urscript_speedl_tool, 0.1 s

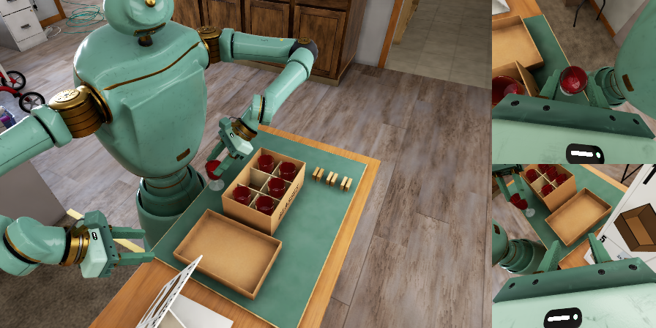R -237 572 352, 66 65 38, 50 0 -86, 53. L -116 643 654, -66 70 -28, -40 -1 92, 49. Base. Camera 759, -3 70 71, 100 4 0

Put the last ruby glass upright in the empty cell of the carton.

speedl(in_tool([0.000, 0.000, 0.000, 0.00, 0.00, 0.00]), a=5) # right
rq_move(132) # right
speedl(in_tool([0.110, -0.018, -0.171, -0.07, 0.00, 0.04]), a=5) # left
rq_move(166) # left
set_base([0.000, 0.000, 0.00])
